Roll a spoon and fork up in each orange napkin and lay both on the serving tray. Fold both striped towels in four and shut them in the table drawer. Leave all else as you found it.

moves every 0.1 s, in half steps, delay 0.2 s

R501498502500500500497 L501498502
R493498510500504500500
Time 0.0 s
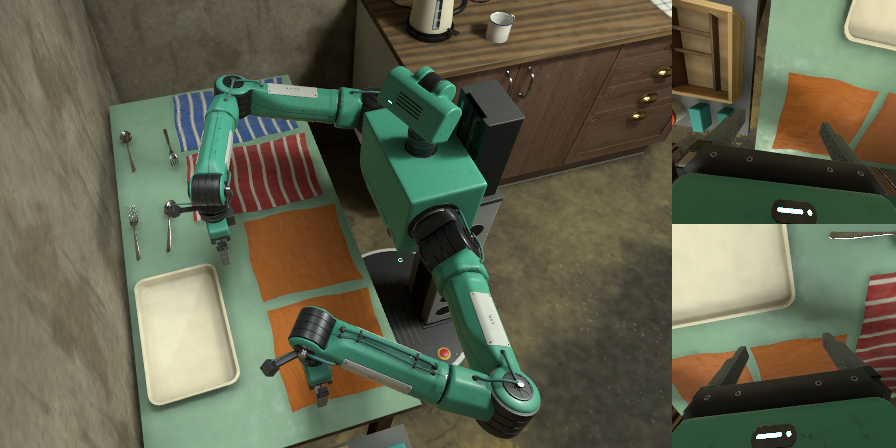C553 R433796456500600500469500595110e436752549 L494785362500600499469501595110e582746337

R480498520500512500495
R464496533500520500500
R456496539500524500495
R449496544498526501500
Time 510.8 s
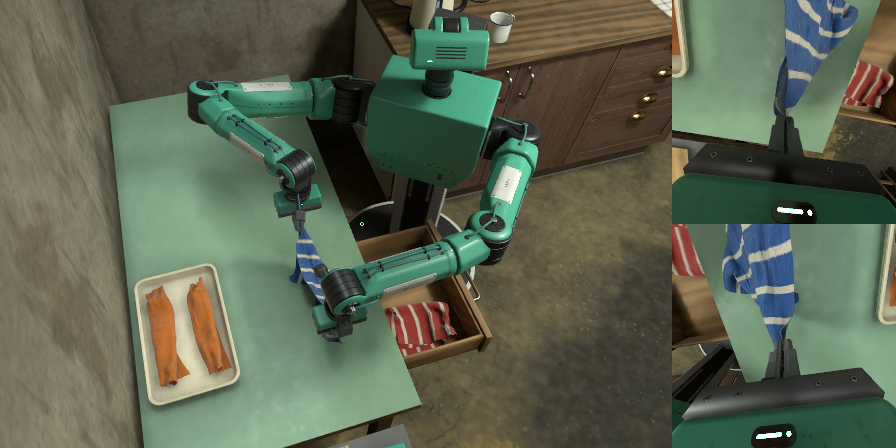C553 R483793467502600495405500469002e420748539 L507793392498600505595500531002e590751432

hold
hold
hold
L503500503
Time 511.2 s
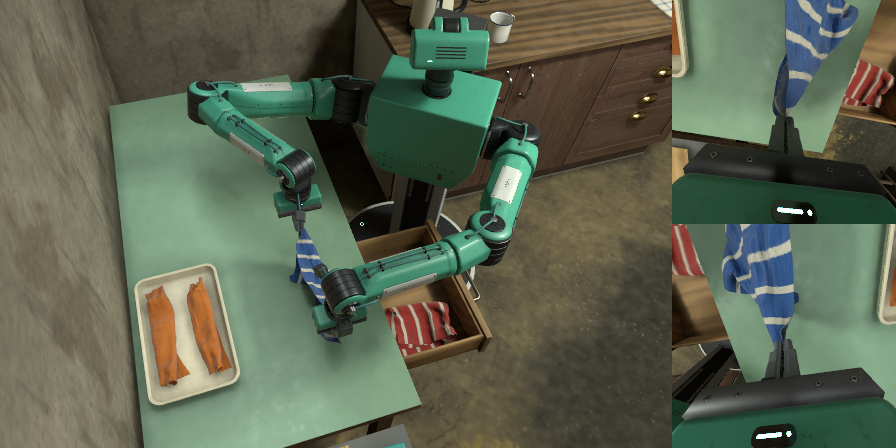C553 R483793467502600495405500469002e420748539 L507793392498600505595500531002e590751432

hold
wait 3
R504476505 L507476501e496486506
R508454508 L510454502e495472509
R511436510 L514434502
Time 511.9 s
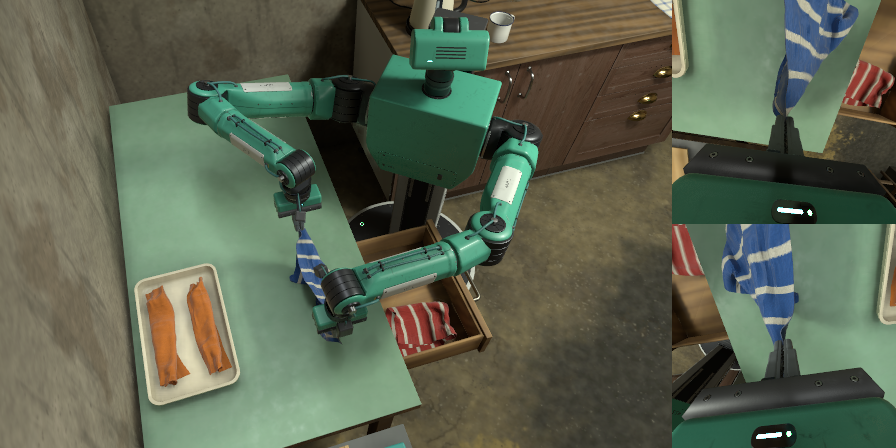C553 R483793467502600495405500469002e420748539 L507793392498600505595500531002e590750432

R511428510 L515430504
R511422510 L516422502
R513418510 L516420502
R514420511e515462494 L516420502
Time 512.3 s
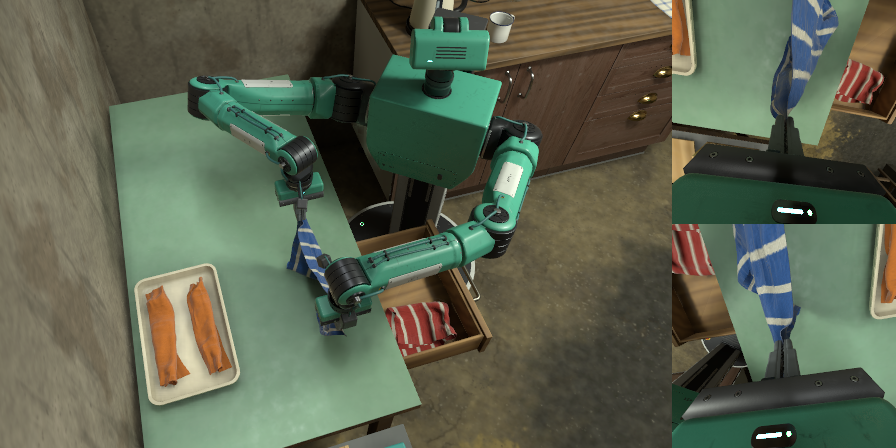C553 R484779469502600495405500469002e422742539 L510780392498600505595500531002e590743434

R511424510e514464496 L516424502
R511434510e513470494 L514434502
R510446509 L510446502
R507468506 L507470501
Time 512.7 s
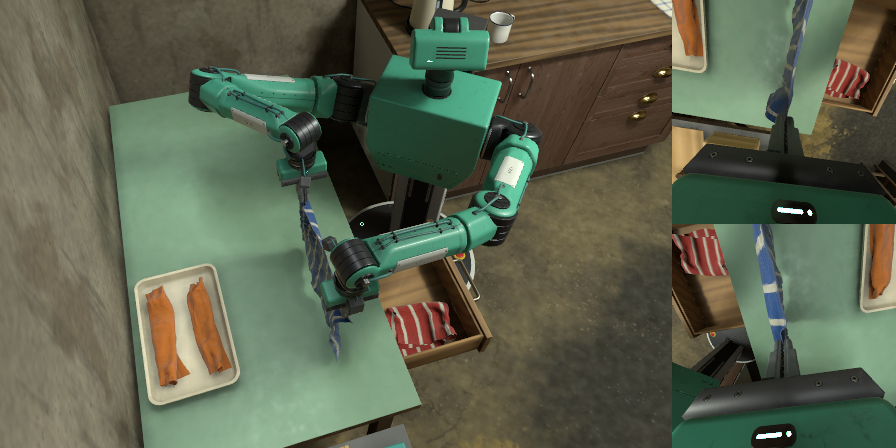C553 R486763471502600495405500469002e424735538 L512763392498600505595500531002e588735438

hold
hold
hold
L505498502
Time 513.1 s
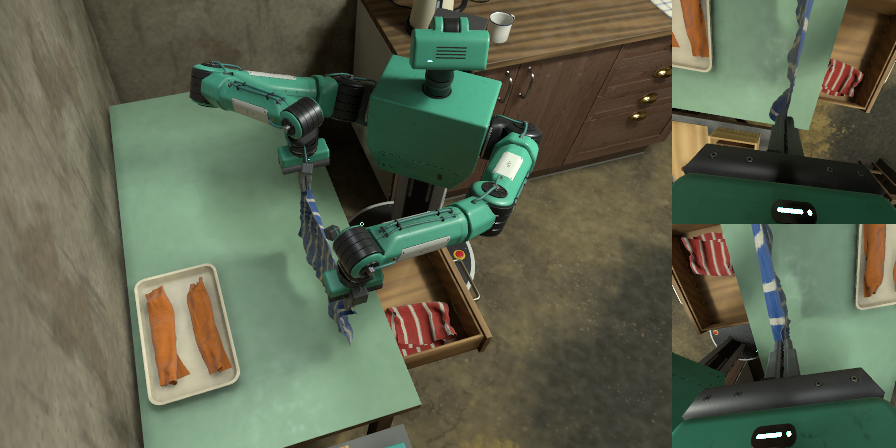C553 R487758472502600495405500469002e425733538 L513758392498600505595500531002e587734439

hold
hold
hold
hold
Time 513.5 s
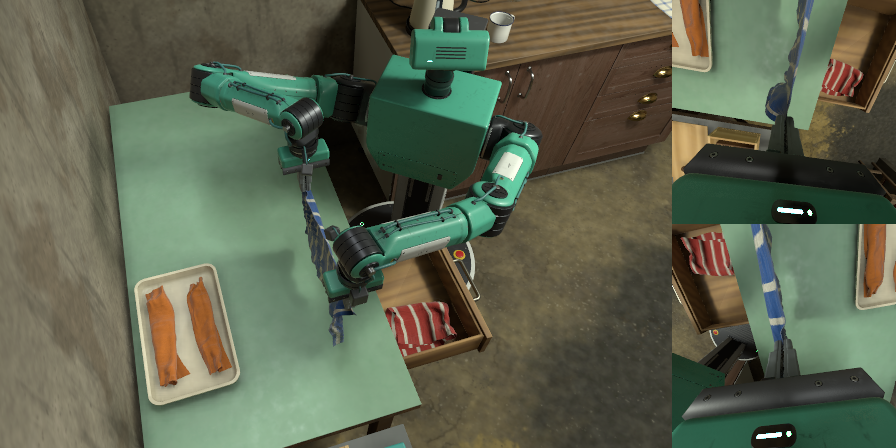C553 R487758472502600495405500469002e425733538 L513758392498600505595500531002e587734439

hold
hold
hold
hold
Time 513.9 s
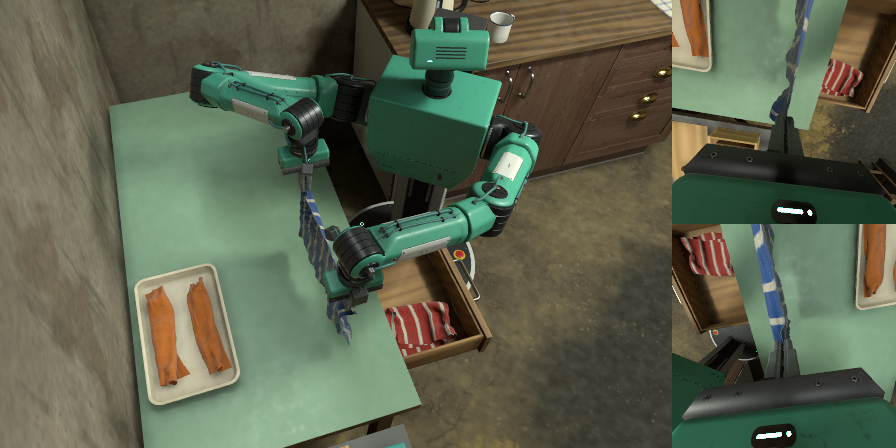C553 R487758472502600495405500469002e425733538 L513758392498600505595500531002e587734439

hold
hold
hold
hold
